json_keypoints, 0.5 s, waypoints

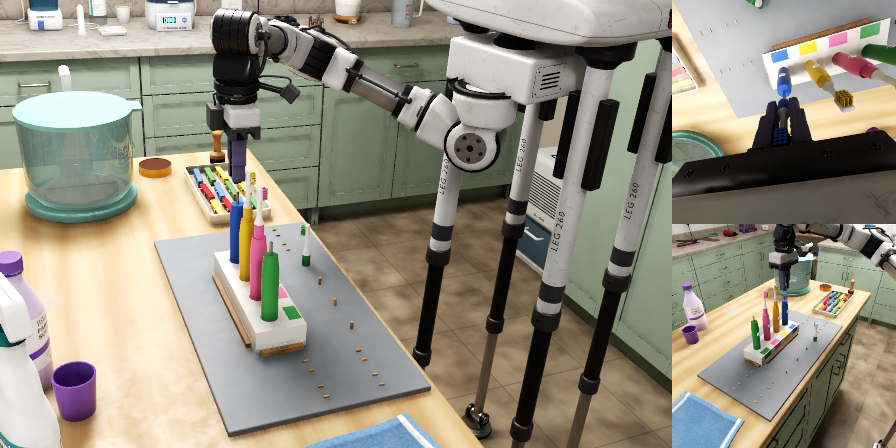R 728 -78 214, 0 0 -100, 30 95 0, 14. Camera 1312 873 692, -57 -68 -45, -78 62 6
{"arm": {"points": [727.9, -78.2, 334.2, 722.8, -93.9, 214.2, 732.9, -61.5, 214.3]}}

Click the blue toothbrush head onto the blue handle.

{"arm": {"points": [728.3, -76.4, 305.9, 724.5, -86.1, 185.9, 730.3, -66.9, 185.8]}}
